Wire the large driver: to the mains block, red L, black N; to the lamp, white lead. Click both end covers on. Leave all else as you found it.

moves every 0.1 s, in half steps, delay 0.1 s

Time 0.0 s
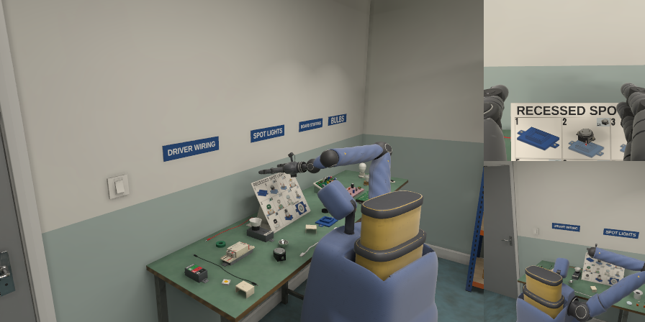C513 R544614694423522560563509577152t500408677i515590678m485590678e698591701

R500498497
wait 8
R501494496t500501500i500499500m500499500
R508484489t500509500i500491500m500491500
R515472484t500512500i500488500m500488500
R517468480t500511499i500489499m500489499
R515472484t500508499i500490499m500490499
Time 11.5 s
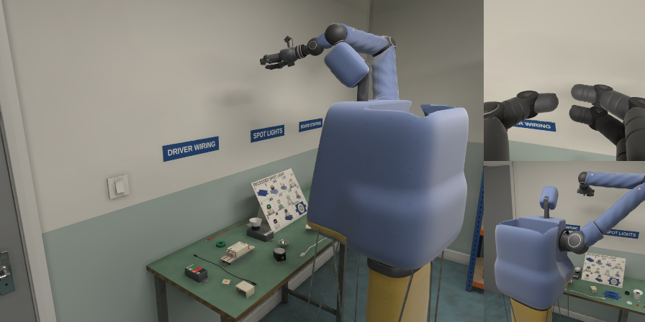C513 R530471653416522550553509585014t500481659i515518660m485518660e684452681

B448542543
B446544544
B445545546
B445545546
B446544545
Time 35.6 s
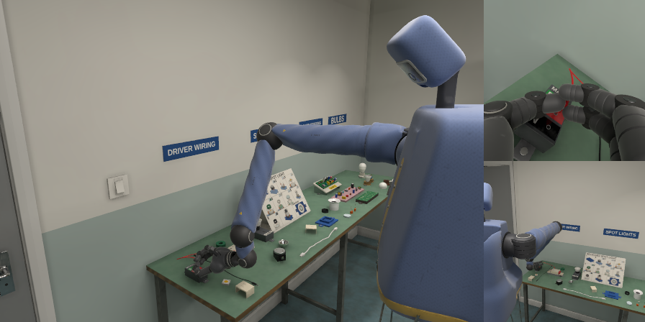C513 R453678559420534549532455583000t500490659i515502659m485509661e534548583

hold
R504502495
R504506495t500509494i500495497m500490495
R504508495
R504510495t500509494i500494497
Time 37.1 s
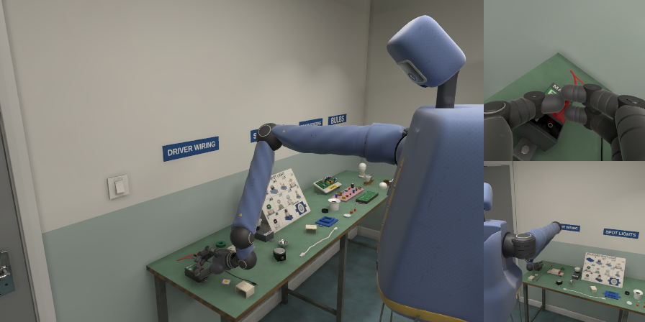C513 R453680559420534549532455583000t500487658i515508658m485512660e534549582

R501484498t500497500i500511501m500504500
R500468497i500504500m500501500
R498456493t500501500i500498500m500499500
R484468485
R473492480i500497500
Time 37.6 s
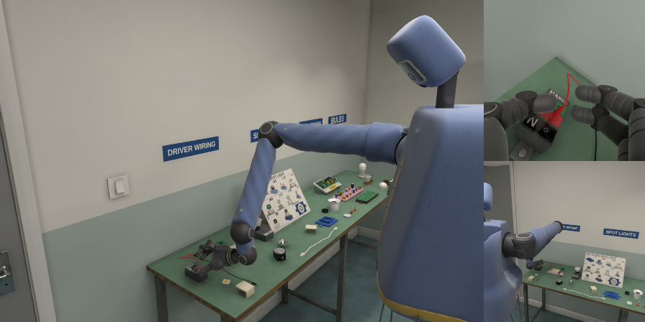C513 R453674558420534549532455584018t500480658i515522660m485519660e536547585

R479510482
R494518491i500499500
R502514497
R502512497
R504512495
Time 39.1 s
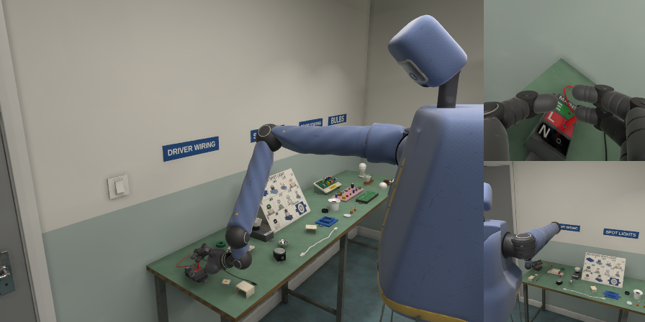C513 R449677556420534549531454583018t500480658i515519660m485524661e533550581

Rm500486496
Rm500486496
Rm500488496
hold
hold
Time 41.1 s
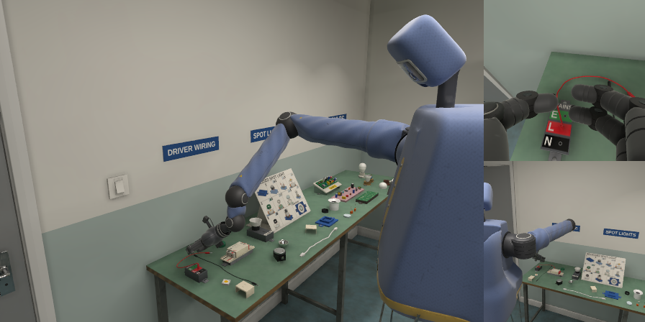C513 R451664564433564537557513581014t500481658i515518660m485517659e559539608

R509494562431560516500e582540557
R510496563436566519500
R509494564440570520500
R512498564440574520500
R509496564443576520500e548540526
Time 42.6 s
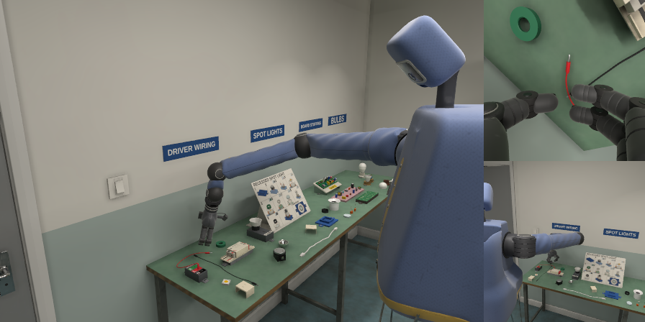C513 R455676604478596518502519402015t500481658i515518660m485518660e574566618

R500536513471556478500e425514446
R501526508480544483500e435492454
R499508504490526490500e457492468
Re480504483
hold
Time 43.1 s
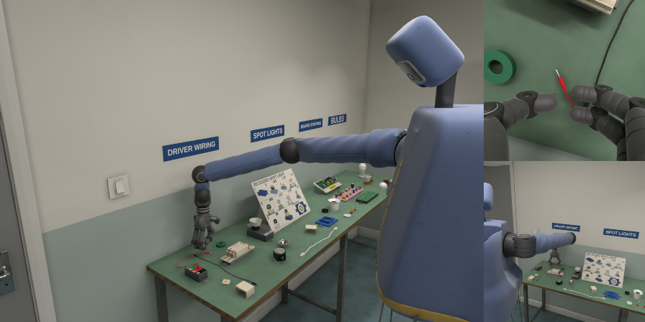C513 R456685607500600500459500409015t500481658i515518660m485518660e560568607

R503498500
R501502498
R503522500500494500500e486498489
R506542499502488501500e486502489
R504542501e488514489
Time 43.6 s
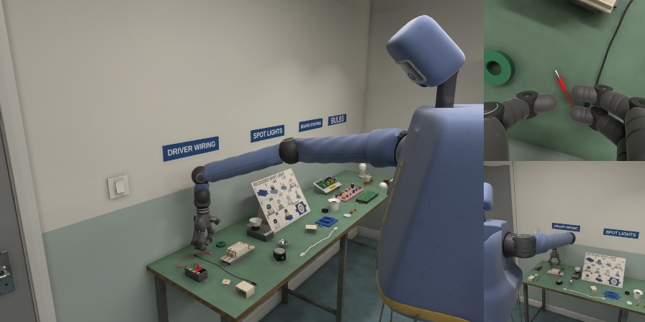C513 R456687607501600500460500408015t500481658i515518660m485518660e559568606

R504530498
R502514497
hold
hold
Rm500501502
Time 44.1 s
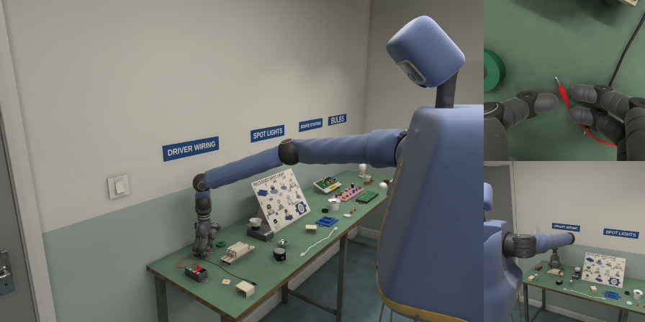C513 R456694608500600501464500407014t500481658i515518660m485517659e558570606

hold
Rt500503500i500498500m500499502
Rt500505500i500495500m500496501
hold
R503500500t500504500i500495500m500496501
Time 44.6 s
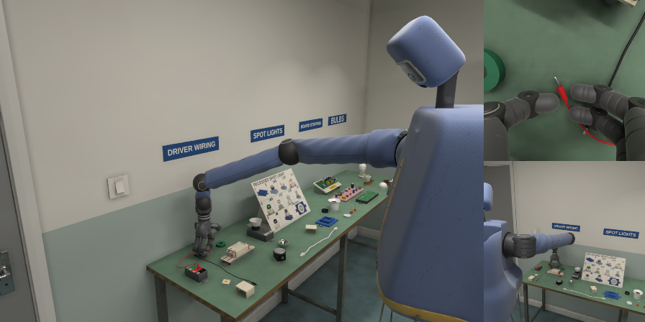C513 R456694608499600501464500407011t500483658i515516660m485516659e558570606

Rt500503500i500495500m500496501
Rt500503500i500495500m500496501
Rt500503500i500495500m500496501
Rt500499500i500495500m500496501
Ri500501500m500496501
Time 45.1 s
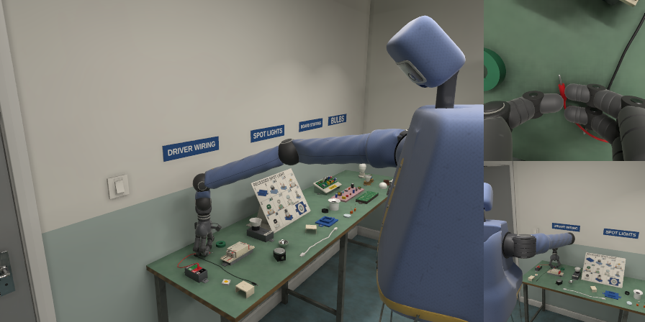C513 R456694608500600501464500407000t500487658i515509660m485510659e558570606

Ri500501500m500496501
Rm500495501
hold
Rt500502500i500498499m500501500
Rt500504498i500496498m500500499
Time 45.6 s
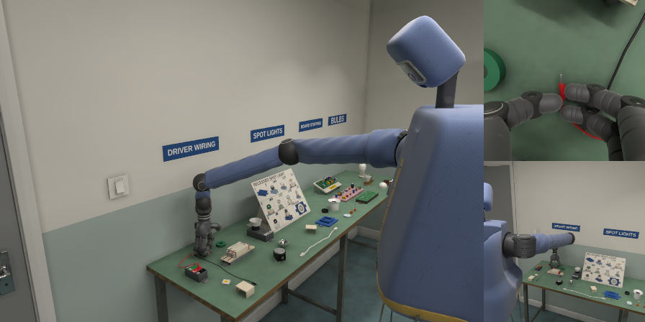C513 R456694608500600501464500407000t500486658i515509660m485505660e558570606

hold
hold
Rt500503499
hold
hold
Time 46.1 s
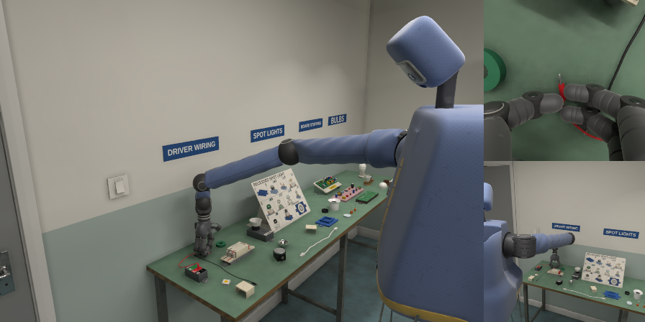C513 R456694608500600501464500407000t500487658i515508660m485506659e558570606

R510466487498494499500m500498500
R515432476498488499500t500505497i500495498m500497499e508450513
R518410473498478499500m500496498e502424514
R520410470498470496500t500506497i500494498e498422506
R526424459496466495500t500507496i500494497m500496498e498430503
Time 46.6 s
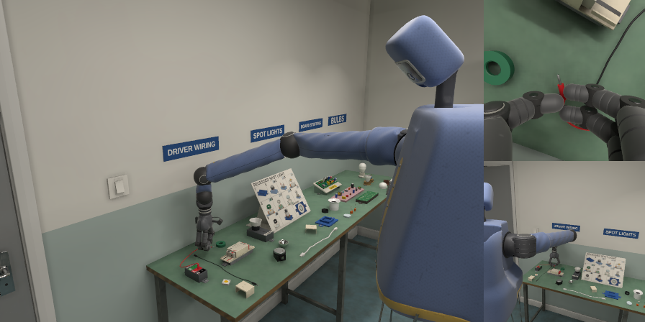C513 R458686605500600500470500405000t500488658i515508660m485505659e561560609

R532440451494464495500
R539462442494464495500t500507496i500493497
R545480434494464495500e510482507
R546492425495464496500t500505498i500495498m500499500
R548498426495464496500t500503499i500497499m500501501
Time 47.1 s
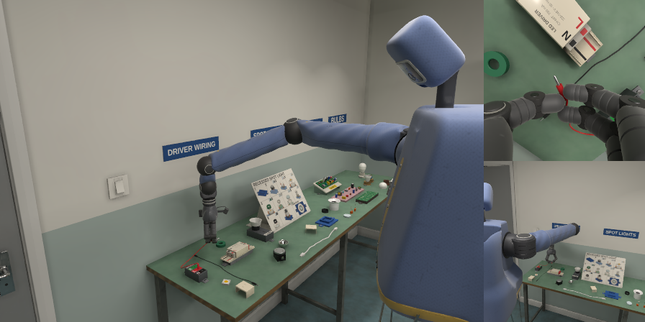C513 R468671591504600497504496400000t500489658i515507660m485502658e564546613

R544510431494464495500
R539528442492466497500i500496498
R527544458494476498500m500499500
R516546475497486498500
R507530488
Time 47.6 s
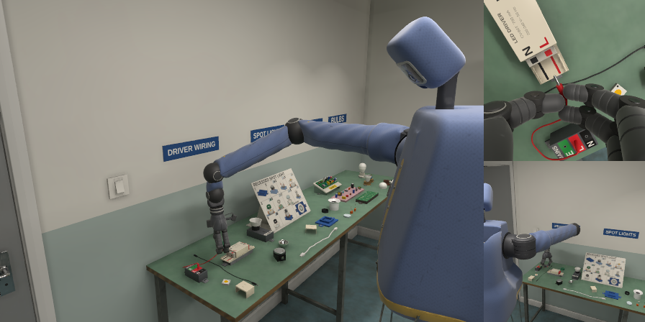C513 R478677576508600494534492406000t500489659i515508660m485503659e566548614

R502508494500498500500
R501496498
hold
hold
hold
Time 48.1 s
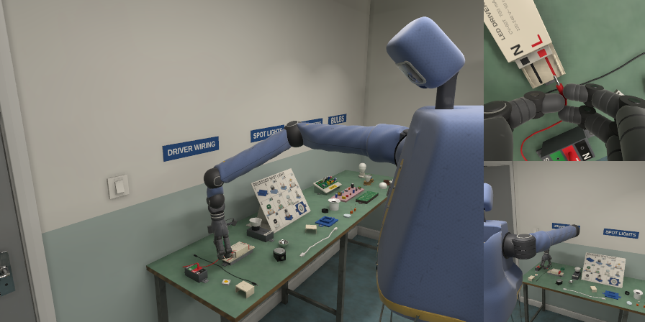C513 R479681574508599494537491407000t500489659i515508660m485503659e565550613

hold
hold
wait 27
R508510506e500504500
R514522515499500502500
R517524518
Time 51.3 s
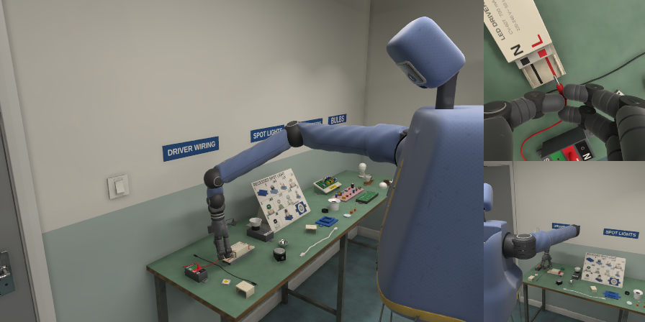C513 R480682575508599494536491407000t500489659i515508660m485503659e565550613

R516518515
R511508508
R508500506
R506496505
R506496505
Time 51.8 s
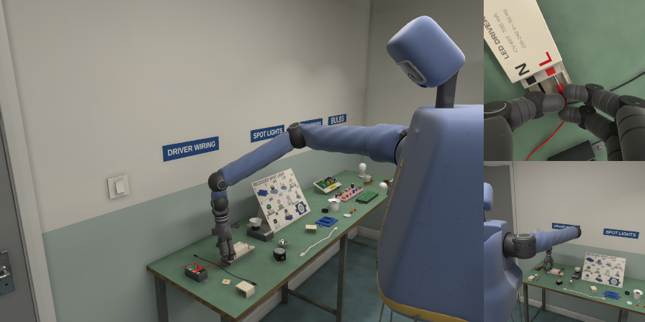C513 R483686579508599493537491407000t500489659i515508660m485503659e568552615

hold
R506498502
hold
hold
R500498497
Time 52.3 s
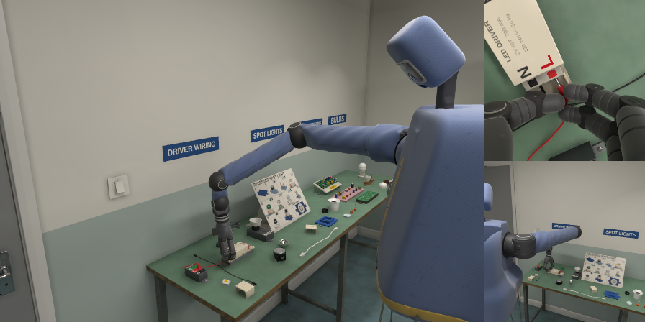C513 R483686579508599493537491407000t500489659i515508661m485503659e569552616

R498498493
R496500492
R496502492
hold
hold
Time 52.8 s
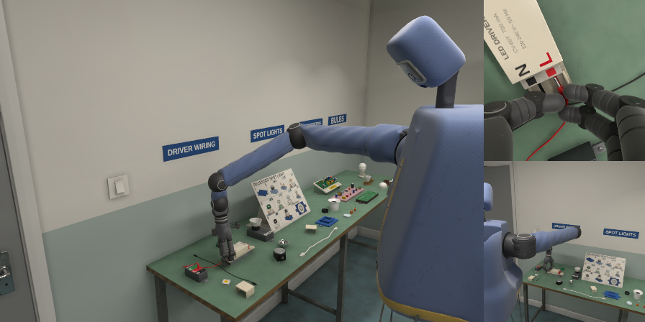C513 R483687579508599493536491407000t500489659i515508661m485503659e568553615

hold
hold
R504498501500498500500
R508498503
R508496503500498500500
R506496505
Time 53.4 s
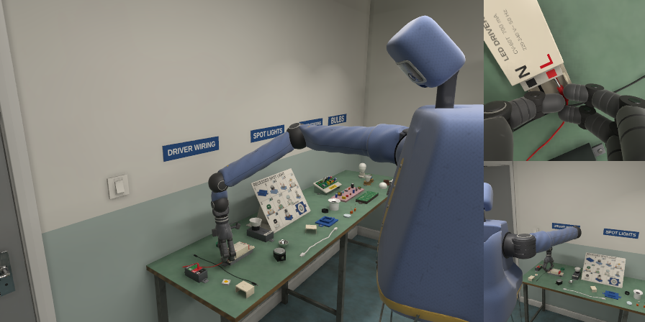C513 R483687579508599493537490408000t500489659i515508661m485503659e569553616

hold
hold
hold
R503496500500488500500
R506494502499478502500
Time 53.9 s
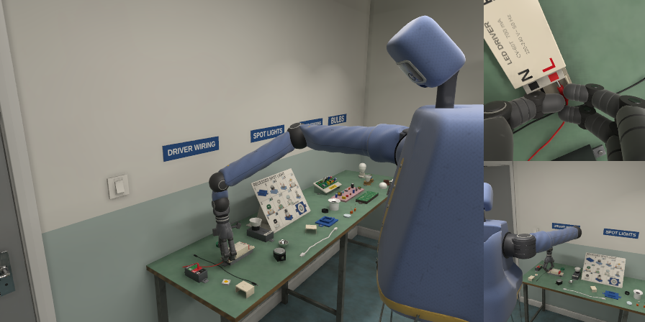C513 R484687580508599493539490408000t500489659i515508661m485503659e569553616

R508494503499476502500
R508494503499480502500i500495498
R505496504499488502500t500504497i500494497m500499499
Rm500498499
Rt500505497i500493497
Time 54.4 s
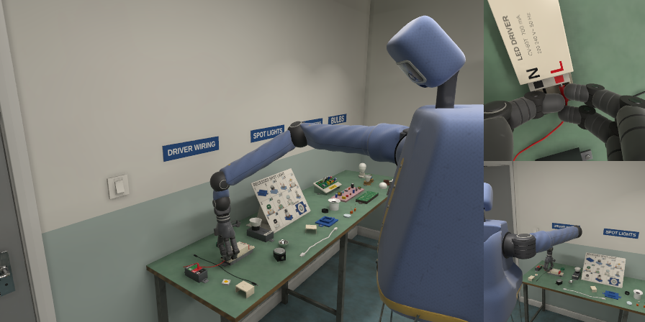C513 R485686581508599493553490416000t500489659i515509661m485503659e570551617

Rm500498499
hold
R501498498t500502498i500497498m500503500
Rt500496499i500504499m500510501
R500498497t500491500i500509499m500515501
R499496494t500491501i500510500m500515502
R494496488t500494500m500513501
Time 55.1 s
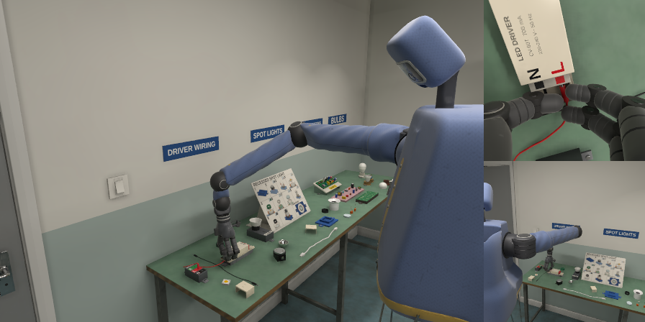C513 R485687581508599493553490416002t500486658i515512660m485509659e570551617

R488496483i500503500m500506501
R479494474502496501500m500501500e470500483
R471494468503490502500e464494475
R474496478504480505500m500498500
R480500493506472509500
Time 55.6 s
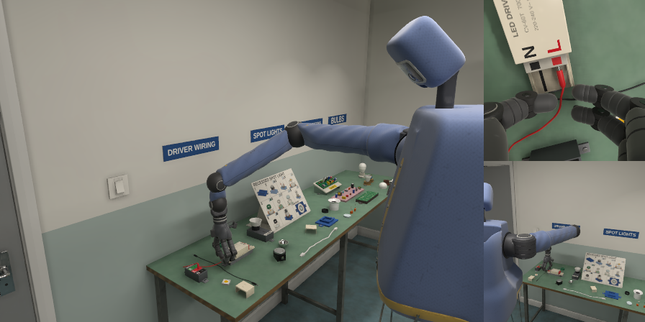C513 R480686576507600494556491418017t500480658i515519660m485520660e565550613

R489502502506468509500
R490502503506468509500
R495502504504476508500
R502502507504484505500
R508502509
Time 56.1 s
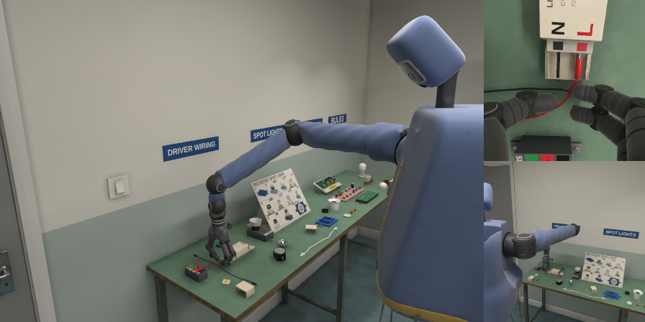C513 R476687577501600499576499435016t500480658i515519660m485518660e564548612

R510500510
R512500511
R513500512
R513500512
R515500514
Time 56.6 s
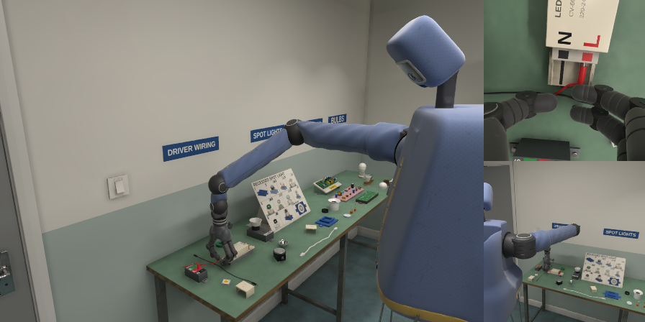C513 R477688579500600500578500438016t500480658i515518660m485518660e566548614

R513502512i500501501
hold
hold
R496484499502502501500t500501500i500500501m500499500
R485464496502506504500t500503499i500498500m500498499
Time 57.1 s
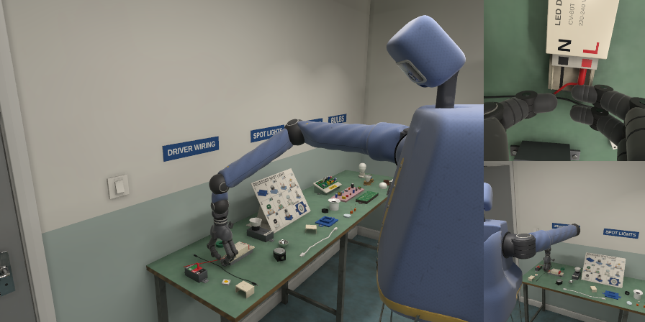C513 R478688580500600500578500437016t500480658i515518660m485518660e566548614

R476434502503522510500t500501500i500499499m500499500e513472510
R472410511502540517500i500499499e525466516
R458410523503552520500e523474512
R443430532504556518500
R425462544500556513500
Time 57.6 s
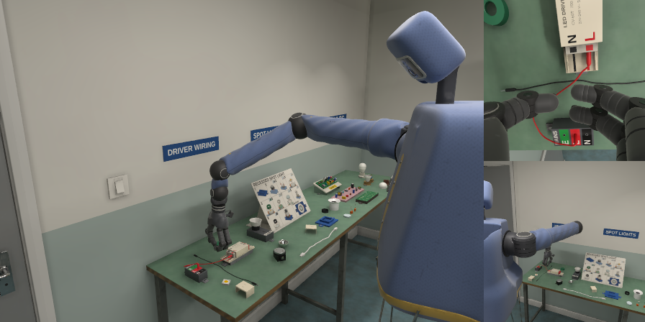C513 R471671583490599504558509419014t500481658i515517660m485517660e571541617

R412482551496554509500
R415508554493552502500
R417518550492554497500e424538448
R434546541490556490500e410552430
R450572530488554486500e405562416
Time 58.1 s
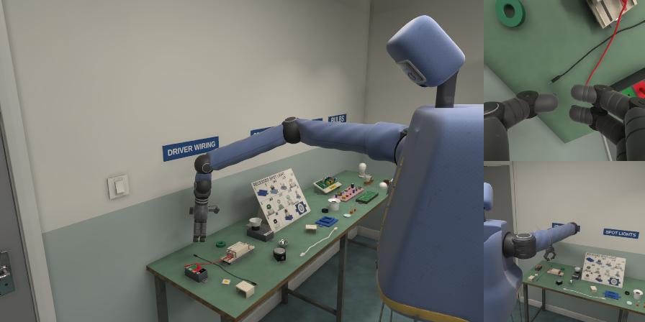C513 R448669596488599506511507401014t500481658i515517660m485517660e559546609

R467578518490546487500e412558417
R479562512494534491500
R491530506499518494500
R503512500
R502496497502500501500
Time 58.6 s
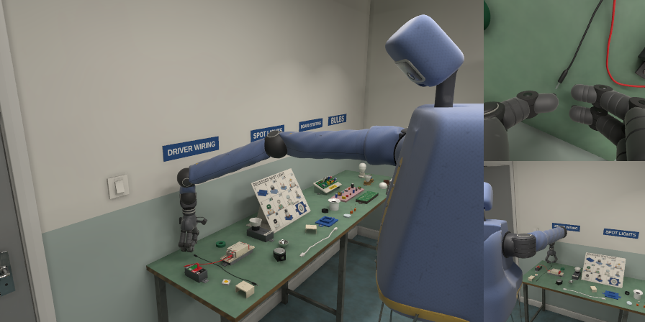C513 R440685602500600499475500403014t500481658i515517660m485517660e542559592

hold
R505500496
R519512494500502500500
R534524491500504500500
R540530490500504500500
